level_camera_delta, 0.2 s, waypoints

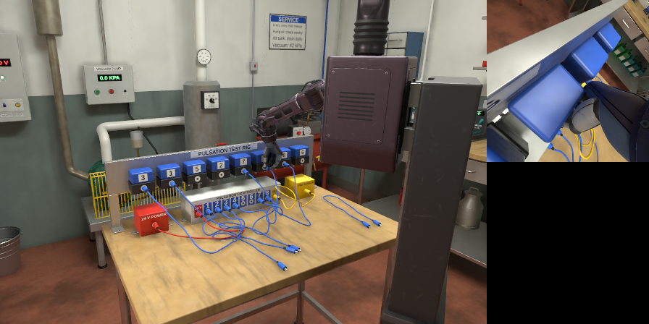R 100 431 1388, -32 93 -21, 77 38 52, 7, tips 10 27 105, 17 47 107, 0 47 106, -10 41 102, -23 40 92. Base. Camera 1414, 0 28 96, 100 0 0

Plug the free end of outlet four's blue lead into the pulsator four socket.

R500499501501499501493t508540477i498473487m504487494r501497499l500500500 B500500500
